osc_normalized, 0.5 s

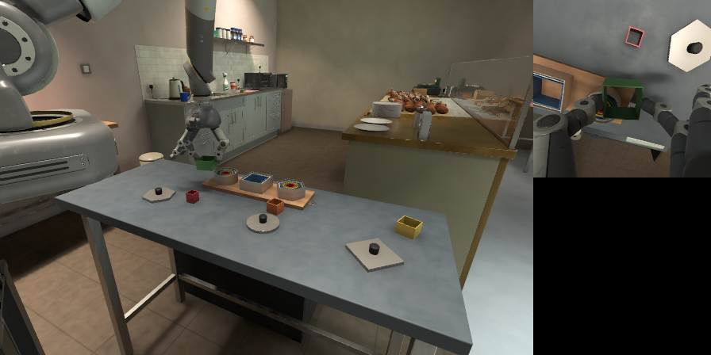R 500 288 979, 0 0 -100, -64 77 0, 55, tips 0 -40 176, 30 113 167, 0 38 178, -30 112 168. Base. Camera 77 -549 1271, 59 71 -38, 77 -64 0

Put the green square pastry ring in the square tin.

[0.553, -0.501, -0.017, 0.006, 0.000, -0.308, 0.47, 0.000, 0.000, 0.000, 0.000, 0.000, 0.000, 0.000, 0.000, 0.000, 0.000, 0.000, 0.000, 0.000, 0.000, 0.000]
